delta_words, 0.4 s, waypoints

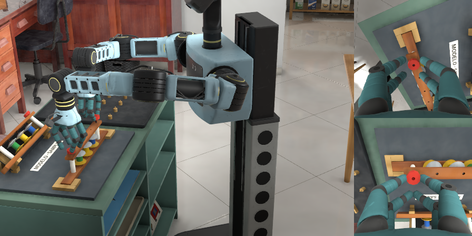R -333 824 1764, 0 100 0, -21 0 -98, 21, tips 19 -18 131, 19 19 131, -19 7 127, -19 -7 127. L -363 816 1527, 0 100 0, -86 0 52, 26, tips 19 21 131, 19 -21 131, -19 -21 131, -19 21 131. Base. Camera 947, -1 43 90, 100 2 0

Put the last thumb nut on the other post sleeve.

R down 5 tipaway 0 close 15t500506498i501488496m500503501r500497501 L right 0 close 1t500500500i500500500m500500500r500500500 B500500500
